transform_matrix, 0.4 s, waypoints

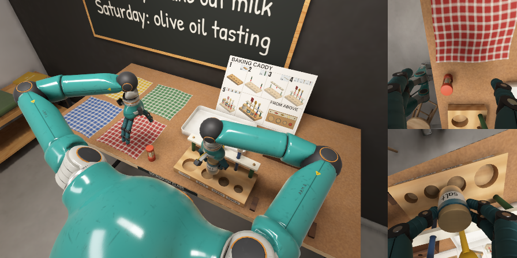R 396 -7 133, 25 3 -97, 22 97 9, 43, tips 0 -30 145, 12 30 147, -12 30 147. L 380 338 145, -1 0 -100, 100 -9 -1, 126, tips 0 75 145, 12 -74 147, -12 -74 147. Base. Camera -83 -200 828, 61 35 -71, 50 -86 0
right matrix: -0.943 0.221 0.250 0.396 0.236 0.971 0.034 -0.007 -0.235 0.091 -0.968 0.133; gripper: 0.043; thumb: 0.000 -0.030 0.145; index: 0.012 0.030 0.147; middle: -0.012 0.030 0.147
left matrix: 0.085 0.996 -0.007 0.380 0.996 -0.085 0.003 0.338 0.002 -0.007 -1.000 0.145; gripper: 0.126; thumb: 0.000 0.075 0.145; index: 0.012 -0.074 0.147; middle: -0.012 -0.074 0.147
base: 0.000 0.000 0.000

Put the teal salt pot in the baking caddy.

right matrix: -0.943 0.218 0.253 0.398 0.233 0.972 0.027 0.012 -0.240 0.085 -0.967 0.106; gripper: 0.028; thumb: 0.000 -0.008 0.138; index: 0.012 0.013 0.142; middle: -0.012 0.012 0.142
left matrix: 0.085 0.996 -0.006 0.380 0.996 -0.085 0.002 0.338 0.002 -0.006 -1.000 0.146
